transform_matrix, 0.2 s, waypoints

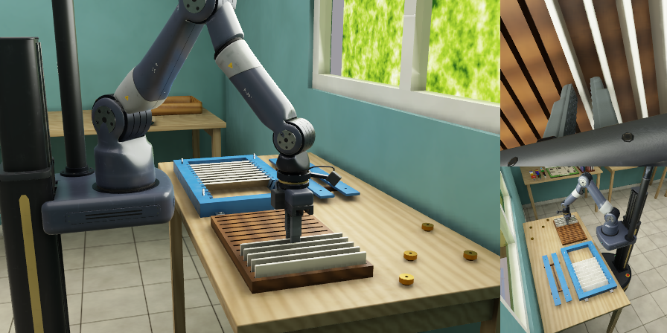R 383 -324 21, 0 0 -100, -1 -100 0, 18. Base. Camera 5 -1312 448, 27 93 -24, 96 -28 0
matrix: 1.000 -0.013 0.005 0.383 -0.013 -1.000 0.000 -0.324 0.005 0.000 -1.000 0.021; gripper: 0.018
base: 0.000 0.000 0.000

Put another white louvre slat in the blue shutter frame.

matrix: 1.000 -0.013 0.004 0.384 -0.013 -1.000 0.000 -0.323 0.004 0.000 -1.000 0.021; gripper: 0.000
